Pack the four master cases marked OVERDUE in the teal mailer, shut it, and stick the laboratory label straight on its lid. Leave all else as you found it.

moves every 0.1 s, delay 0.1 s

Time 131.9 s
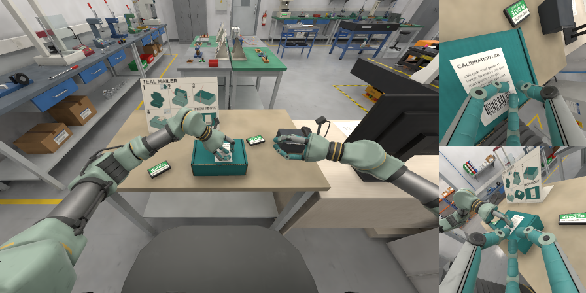C545 R556596348417524551542587527012t500486647i513507646m488507646e641583258 L512622359559580514578439517015t500515647i511492646m484493647e421592313 E500545

L469499497i502494502m499495501
L472494500i504493502m500494501
L483491512m501494501e496493501
L495489525i505495502m501496500e512490509
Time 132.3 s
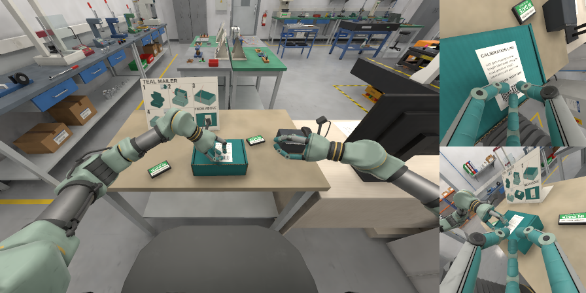C545 R556596348417524551542587527012t500486647i513507646m488507646e641583258 L504622358559580513578440518016t500515647i511490647m484491648e414592310 E500545

L506490538m502500499
L511494543i501504499m502503498
L510503536i499506499m502504499
L507512524
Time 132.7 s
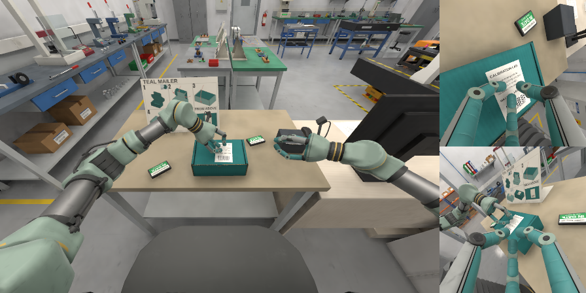C545 R557597348417524551542587527012t500486647i513507646m488507646e641583257 L505620369559580513578440518018t500515647i514488648m486490647e419588313 E500545

L503512511i499503499
L500507503
L498497499
L496487498m500498500
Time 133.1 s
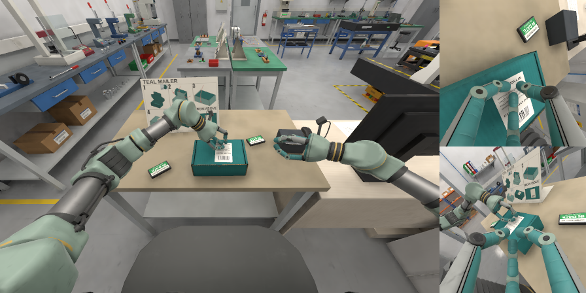C545 R556596348417524551542587527012t500486647i513507646m488507646e641583257 L506623374559580513578440518012t500515647i512494646m487494646e423588316 E500545

L488475495
L478465490
L462463482
L449466476
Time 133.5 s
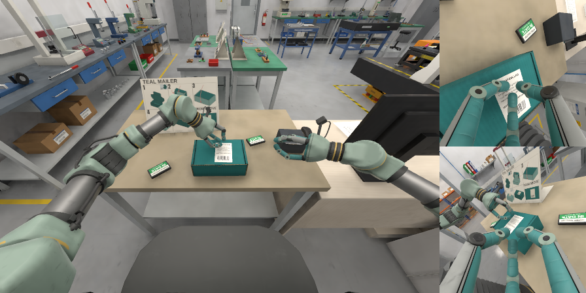C545 R556597348417524551542587527012t500486647i513507646m488507646e641583257 L502616372559580513578440518014t500515647i513493646m487492646e420585315 E500545

L439470472
L435474471e446491474
L434475471e448492471
L434475471
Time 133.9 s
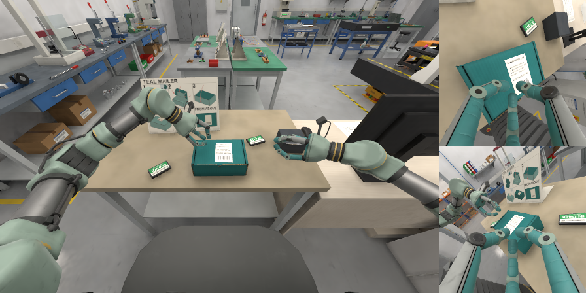C545 R557596348417524551542587527012t500486647i513507646m488507646e641583257 L485607365559580514578440518014t500515647i513493646m487492647e405581310 E500545

L434475471
L435475472
L443478474500501500500
L453482479
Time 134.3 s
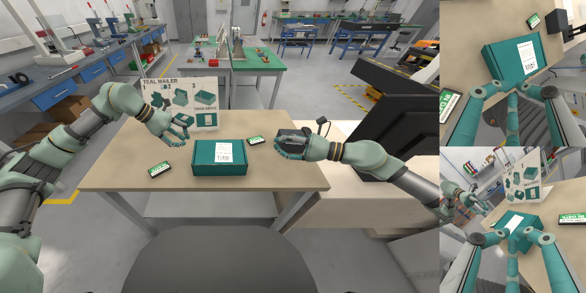C545 R557596348417524551542587527012t500486647i513507646m488507646e641583257 L466600356559580514578440518014t500515647i513493646m487492647e389578300 E500545

R500499499 L470487486
L484493492
hold
hold
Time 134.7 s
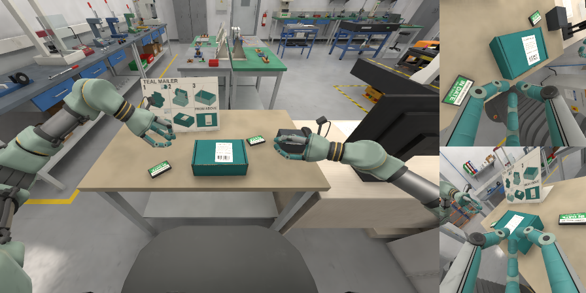C545 R557596348417524551542587527012t500486647i513507646m488507646e642583258 L456596352559580513578440517014t500515647i513493646m487492647e381574293 E500545

hold
hold
hold
hold
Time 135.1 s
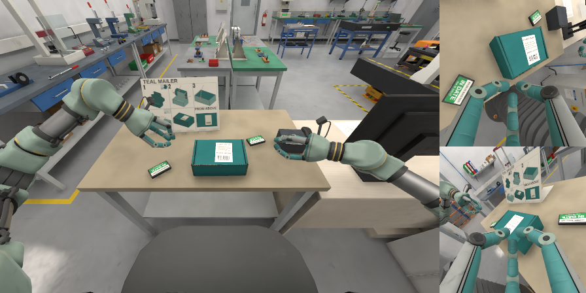C545 R557596348417524551542587527012t500486647i513507646m488507646e641583257 L456596352559580513578440517014t500515647i513493646m487492647e381574292 E500545

R500498498
hold
hold
R499498498
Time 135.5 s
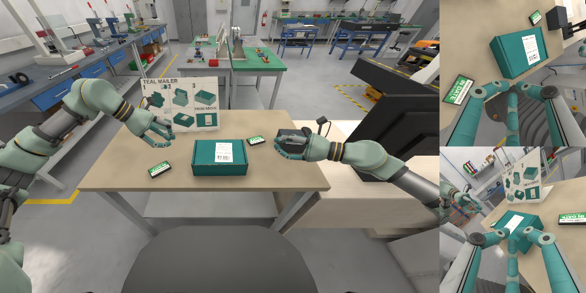C545 R557596348417524551542587527012t500486647i513507646m488507646e641583257 L456596352559580513578440517014t500515647i513493646m487492647e381574292 E500545

hold
hold
hold
hold
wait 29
done
